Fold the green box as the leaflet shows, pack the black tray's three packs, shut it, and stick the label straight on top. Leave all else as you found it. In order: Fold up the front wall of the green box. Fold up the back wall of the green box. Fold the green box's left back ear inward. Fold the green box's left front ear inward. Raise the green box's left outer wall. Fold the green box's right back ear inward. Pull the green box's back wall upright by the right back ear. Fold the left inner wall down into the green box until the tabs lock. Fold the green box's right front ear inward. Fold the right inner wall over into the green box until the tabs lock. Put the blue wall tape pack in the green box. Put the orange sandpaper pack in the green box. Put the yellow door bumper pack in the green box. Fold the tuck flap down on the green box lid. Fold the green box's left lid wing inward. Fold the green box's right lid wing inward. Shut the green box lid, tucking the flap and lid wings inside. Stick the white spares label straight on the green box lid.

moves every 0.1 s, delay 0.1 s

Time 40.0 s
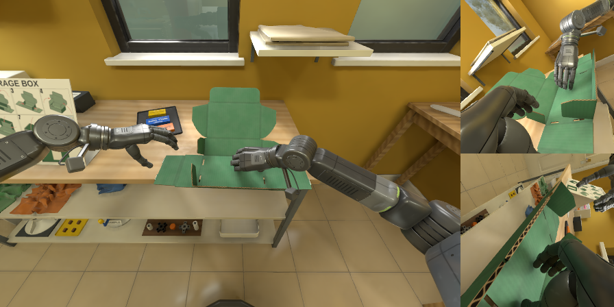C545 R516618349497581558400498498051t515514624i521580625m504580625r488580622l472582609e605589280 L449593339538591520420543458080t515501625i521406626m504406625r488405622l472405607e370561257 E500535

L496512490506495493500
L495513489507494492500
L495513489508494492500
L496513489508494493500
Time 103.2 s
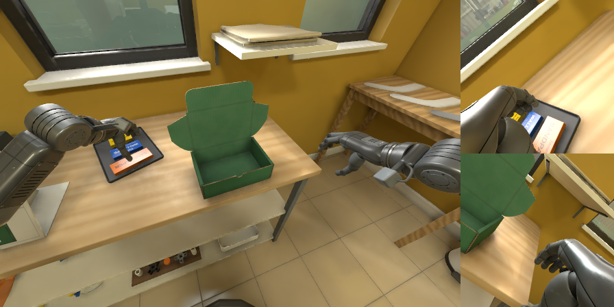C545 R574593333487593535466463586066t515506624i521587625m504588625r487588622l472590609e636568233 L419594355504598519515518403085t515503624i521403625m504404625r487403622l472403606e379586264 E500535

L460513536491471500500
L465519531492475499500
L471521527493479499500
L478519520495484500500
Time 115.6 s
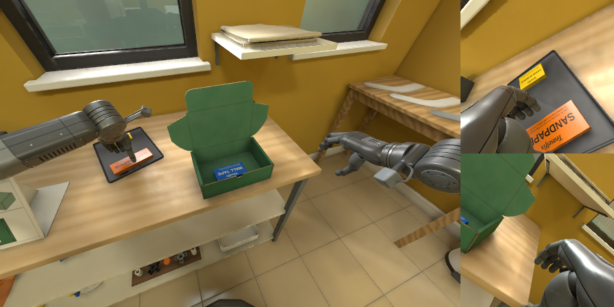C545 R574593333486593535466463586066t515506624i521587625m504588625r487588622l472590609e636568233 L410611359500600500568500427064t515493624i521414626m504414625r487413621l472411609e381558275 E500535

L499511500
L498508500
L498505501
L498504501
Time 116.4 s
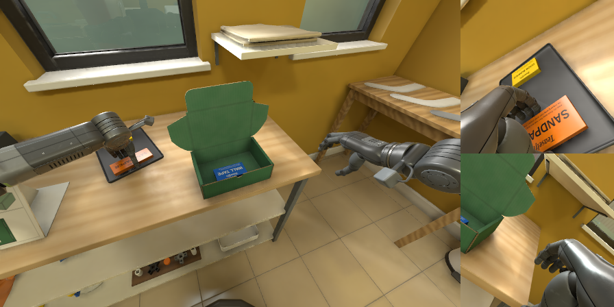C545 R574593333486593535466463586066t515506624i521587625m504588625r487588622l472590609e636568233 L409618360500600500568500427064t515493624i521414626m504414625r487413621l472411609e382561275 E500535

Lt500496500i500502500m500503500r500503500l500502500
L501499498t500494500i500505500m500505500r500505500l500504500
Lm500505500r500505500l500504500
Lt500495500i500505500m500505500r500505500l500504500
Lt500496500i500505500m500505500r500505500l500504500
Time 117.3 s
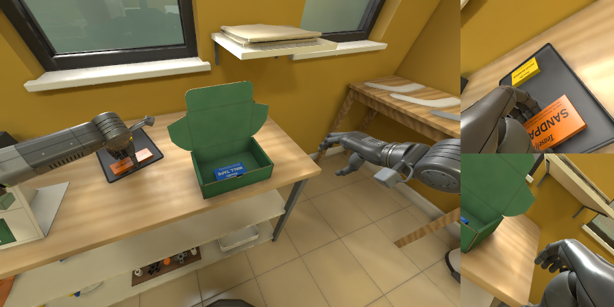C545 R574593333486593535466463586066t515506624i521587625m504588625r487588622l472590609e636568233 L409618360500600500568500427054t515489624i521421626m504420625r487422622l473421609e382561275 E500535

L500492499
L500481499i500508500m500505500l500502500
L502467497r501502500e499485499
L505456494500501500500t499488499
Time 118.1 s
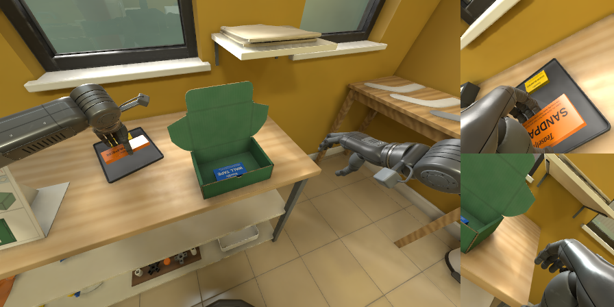C545 R574593333486593535466463586066t515506624i521587625m504588625r487588622l472590609e636568233 L417595353500600501564500423051t515487624i521421625m504421626r488421622l473424609e380553273 E500535

L546493458499511500500e499494498
L549498455499512500500e500496500
L550498454500512500500e505496505
L550499455500512500500e509496510
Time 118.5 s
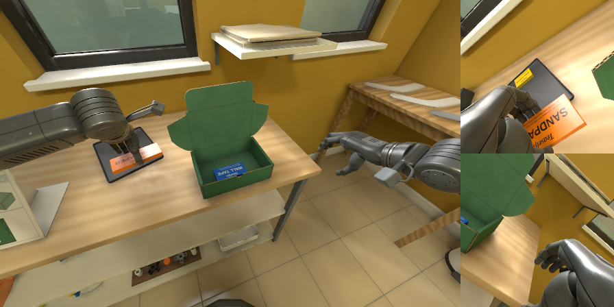C545 R574593333486593535466463586066t515506624i521587625m504588625r487588622l472590609e636568233 L436593336500600500551501414051t515487624i521421625m504421626r488421622l473424609e380550273 E500535

L551499461499511500500
L553500473499509499500
L555501490499507499500
L558501509500505500500e545494539
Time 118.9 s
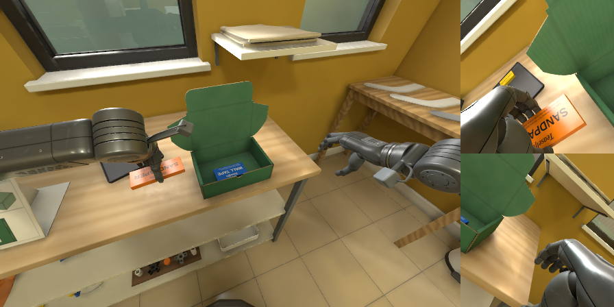C545 R574593333486593535466463586066t515506624i521587625m504588625r487588622l472590609e636568233 L454594325500600500540500408051t515487624i521421625m504421626r488421622l473424609e385550279 E500535

L559501522500503500500
L560501528
L559502528500501499500
L558502528500502499500e557500524
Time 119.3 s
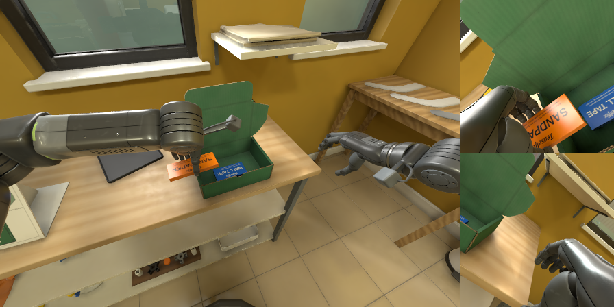C546 R574593333486593534466463586066t515506624i521587625m504588625r487588622l472590609e636568233 L477594333499600500537500407051t515487624i521421625m504421626r488421622l473424609e405548294 E500535

L552506526e552501518
L542515523
L530525519
L519532515
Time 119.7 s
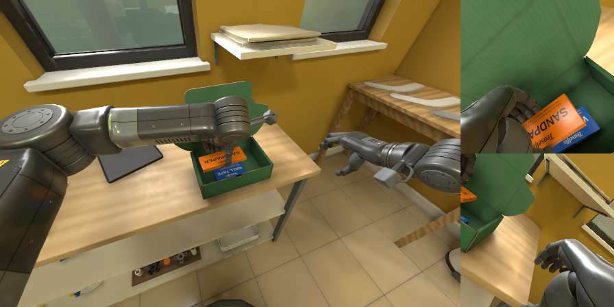C546 R574593333486593534466463586066t515506624i521587625m504588625r487588622l472590609e635568233 L497599343500600499535499406051t515487624i521421625m504421626r488421622l473424609e426549302 E500535

L510532510
L504529505
L501521502
L500514500
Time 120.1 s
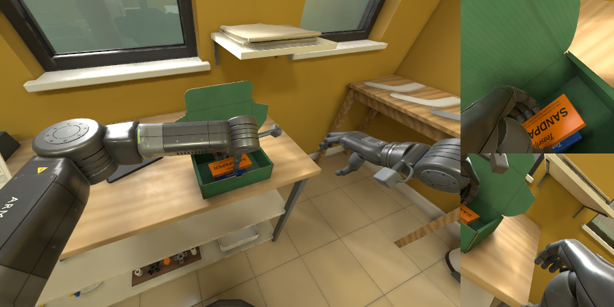C546 R574593333486593535466463586066t515506624i521587625m504588625r487588622l472590609e635568233 L502611347500600499535499406051t515487624i521421625m504421626r488421622l473424609e433557303 E500535

L500508499e502501500
hold
hold
hold
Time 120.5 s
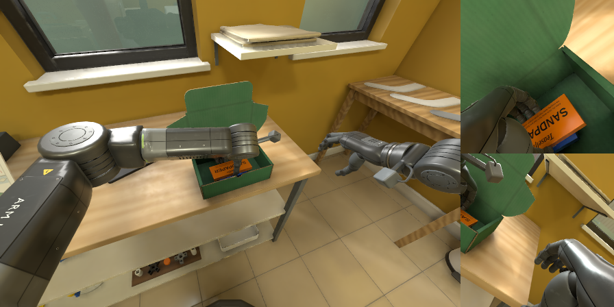C545 R574593333486593535466463586066t515506624i521587625m504588625r487588622l472590609e635568233 L502615347500600500535500406051t515487624i521421625m504421626r488421622l473424609e434558304 E500535

hold
hold
hold
L498498499
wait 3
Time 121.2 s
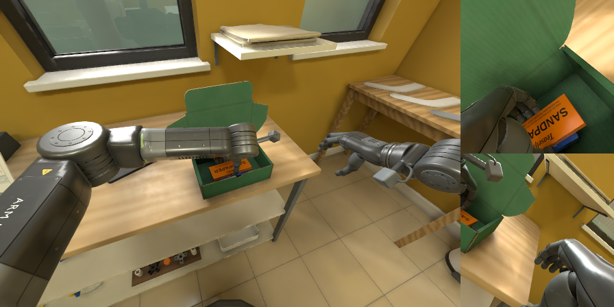C545 R574593333486593535466463586066t515506624i521587625m504588625r487588622l472590609e635568233 L502614347500600500535500406051t515487624i521421625m504421626r488421622l473424609e433558304 E500535

L499498499t501493500i500503500m500502500r500501500
L498496499t499500500i500501500m500501500r500501500
L497488497t500501500i500499500m500499500r500499500l500499500
L497479495t500501500i500498500m500498500r500498500l500498500
L496466492t500501500i500497500m500497500r500497500l500497500
L493459490t500502500i500497500m500497500r500497500l500497500
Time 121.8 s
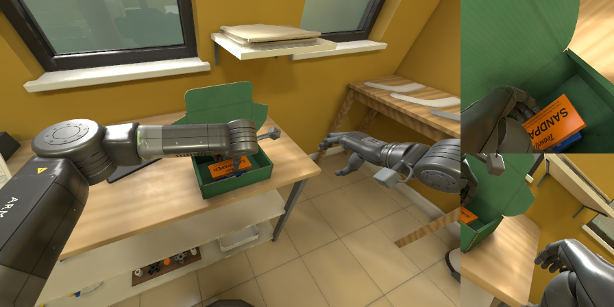C545 R574593333486593535466463586066t515506624i521587625m504588625r487588622l472590609e635568233 L501609346500600500535500406056t515489625i521419626m504419626r488419622l473423609e432555303 E500535

L484459486t500501500i500498500r500497500l500495500
L474468482l500495500e475481493
L458481478500499500500l500495500e461488489
L446490474500498500500t500499500e448494483
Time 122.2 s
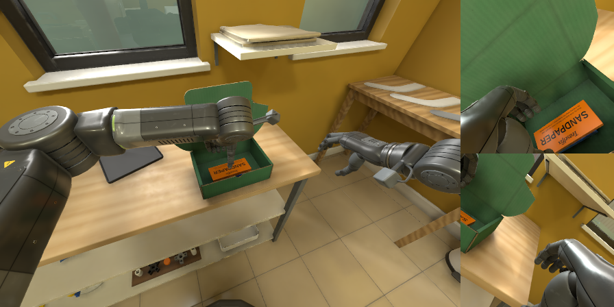C545 R574593333486593535466463586066t515506624i521587625m504588625r487588622l472590609e635568233 L493595340500600500535500406059t515490625i521417626m504417626r488416622l473417610e421548301 E500535

L439497471500498500500e444501478
L438498470500498500500e443501472
L438500470499498500500e445504467
L438499474499497500500e446503461
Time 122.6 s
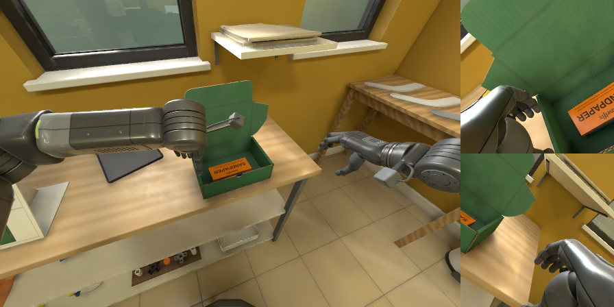C546 R574593333486593535466463586066t515506624i521587625m504588625r487588622l472590609e636567233 L470593329501600501538501407058t515490625i521417626m504417626r488416622l473415610e398548290 E500535

L440499488499497501500
L443500505500497501500
L447501526500496500500
L450501540500495500500
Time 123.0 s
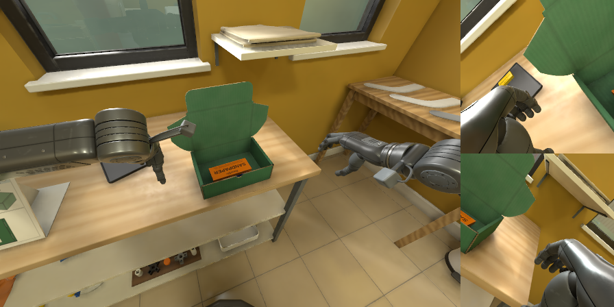C545 R574593333486593535466463586066t515506624i521587625m504588625r487588622l472590609e636568233 L449594326500600500541500409058t515490625i521417626m504417626r488416622l473415610e384550278 E500535

L451500548500495500500
L452500548500496500500e495502494
L452500548500495500500e499499499
L451500549501495501500
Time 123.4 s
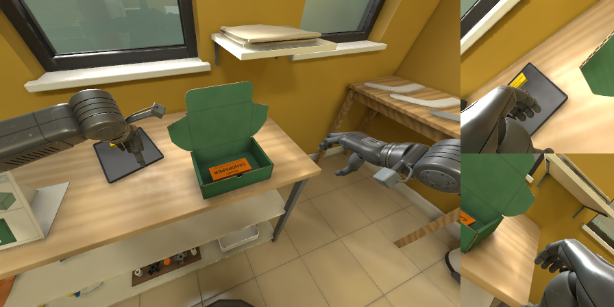C546 R574593333486593535466463586066t515506624i521587625m504588625r487588622l472590609e636568233 L427594346501600499547499412058t515489625i521417626m504417626r488416622l473415610e379552272 E500535

L452499549501495501500
L453500548501495500500
L455502546501496500500
L458506543501496500500
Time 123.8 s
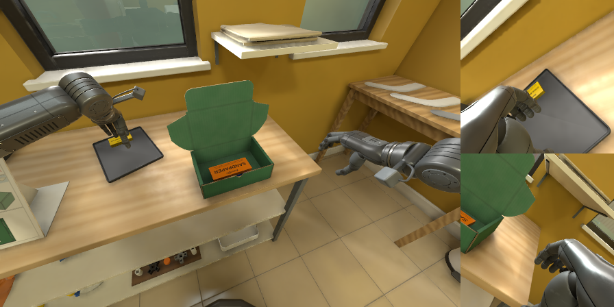C546 R574592333486593535466463586066t515506624i521587625m504588625r487588622l472590609e636567233 L408594365501600499553499415058t515489625i521417626m504417626r488416622l473415610e382553276 E500535

L462511539501496501500e518503518
L467514535501496501500e521504520
L469517533501497501500e524506522
L472518531501497500500
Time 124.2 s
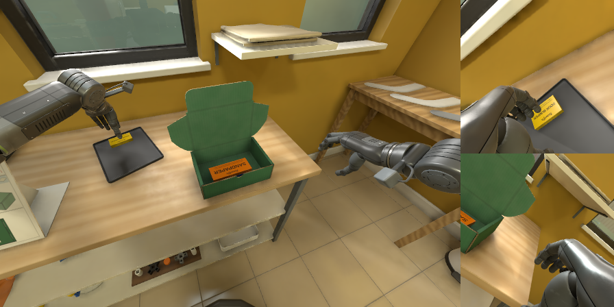C545 R574593333487593535466463586066t515506624i521587625m504588625r487588622l472590609e636568233 L393600381500600499558499418058t515489625i521417626m504417626r488416622l473415610e390555284 E500535

L478515525
L486509517501498500500
L493503508
hold
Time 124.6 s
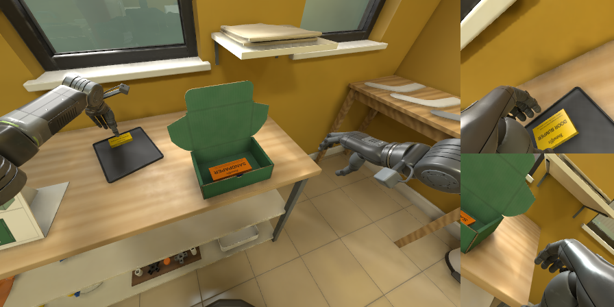C546 R574593333486593535466463586066t515506624i521587625m504588625r487588622l472590609e636567233 L385605389501600499560499420058t515489625i521417626m504417626r488416622l473415610e399557290 E500535

hold
hold
hold
hold
L501499500
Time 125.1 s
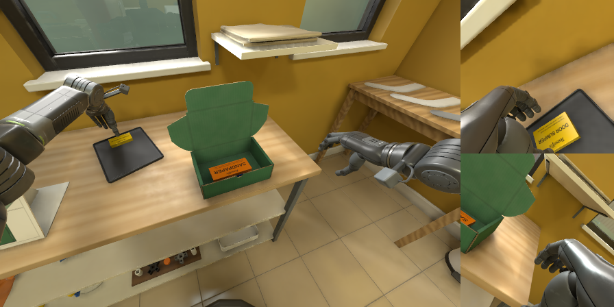C546 R574593333486593535466463586066t515506624i521587625m504588625r487588622l472590609e636567233 L384605390500600500560500420058t515489625i521417626m504417626r488416622l473415610e399557291 E500535

L502499500
hold
hold
hold
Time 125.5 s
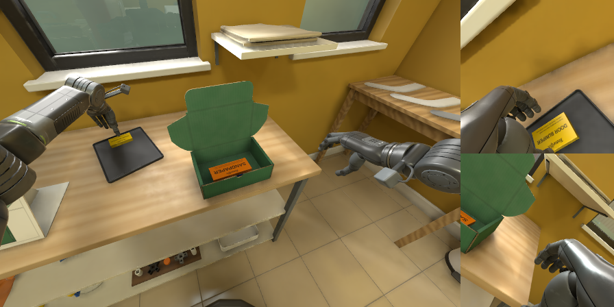C546 R574593333486593535466463586066t515506624i521587625m504588625r487588622l472590609e636567233 L385605390500600500560500420058t515489625i521417626m504417626r488416622l473415610e399557291 E500535

L501509498t500501500i500499500r500499500l500499500
L501518498
L501522498
L500518498
L501513498
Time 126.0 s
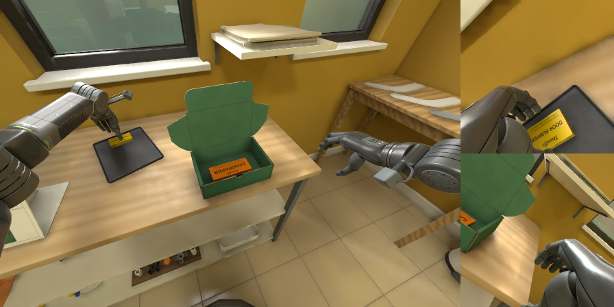C546 R574593333486593535466463586066t515506624i521587625m504588625r487588622l472590609e636567233 L385612390500600500560499420059t515490625i521416626m504417626r488415622l473414609e399561291 E500535

L500510498
L501507498
L501505498
L501503498
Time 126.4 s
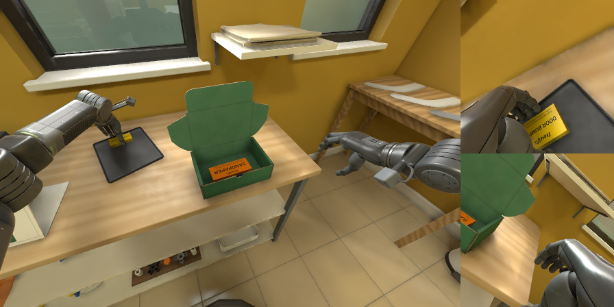C546 R574593333486593535466463586066t515506624i521587625m504588625r487588622l472590609e636567233 L386616390500600500560500420059t515490625i521416626m504417626r488415622l473414609e399563290 E500535

L500503498
hold
hold
hold
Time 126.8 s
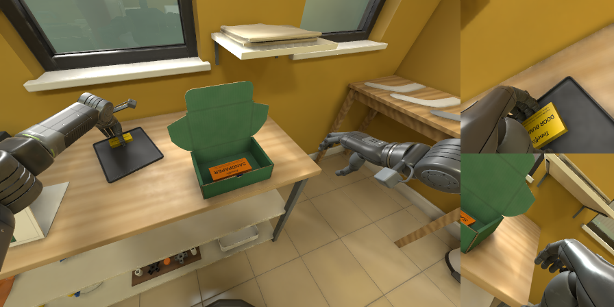C546 R574593333486593535466463586066t515506624i521587625m504588625r487588622l472590609e636567233 L386618389500600500560500420059t515490625i521416626m504417626r488415622l473414609e399563290 E500535

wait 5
Lt500495500i500504500m500505500r500505500l500504500
L499499499
Li500505500m500506500r500505500
Lt500496500i500505500m500506500r500505500l499503500
Lt500496500i500505500m500506500r500505500l499503500
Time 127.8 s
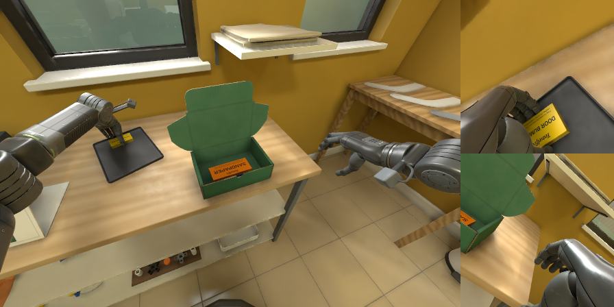C546 R574593333486593535466463586066t515506624i521587625m504588625r487588622l472590609e636567233 L385618389500600500560500420050t515486625i521421626m504422626r488420622l473418610e399563290 E500535

Lt500501500i500506500m500501500r500505500l500503500
Lt500499500i500501500m500502499r500506500l500505500
Lt500493499i499502499m500502499l500507500
Lt501486498i499503499m500504499r500502499
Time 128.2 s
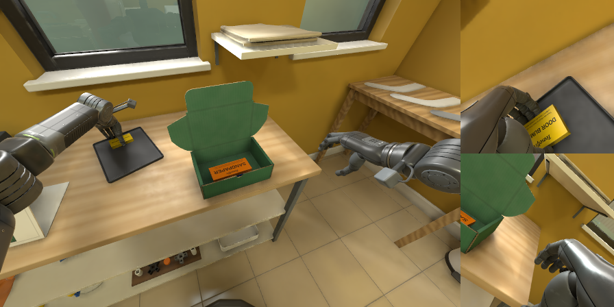C546 R574593333486593535466463586066t515506624i521587625m504588625r487588622l472590609e636567233 L385618389500600500560500420048t515487625i521424626m504425626r488426622l473423610e399563290 E500535

L501493498t501484498i500505499r500502499
L502481497t500486498m500504499
L505466494501501500500t500486498i500507499m500506499r500502500l500501500
L509455490e487478491
